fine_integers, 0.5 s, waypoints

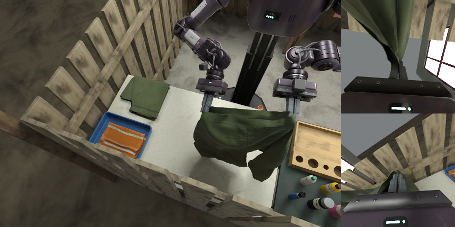R 625 -187 481, 93 0 -37, -16 -91 -39, 3. L 641 82 610, 98 11 -15, -11 99 0, 2. Base. Camera 1004 -116 1211, -39 -24 -89, -35 93 -9
62516,-18738,48070,-23674,5241,-15992,301,64143,8183,60963,-953,17222,820,208,0,0,0

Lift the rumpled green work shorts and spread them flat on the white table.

62277,-20961,53070,-24271,2130,-17678,406,62508,9708,59463,-194,17733,199,0,-1,5,0
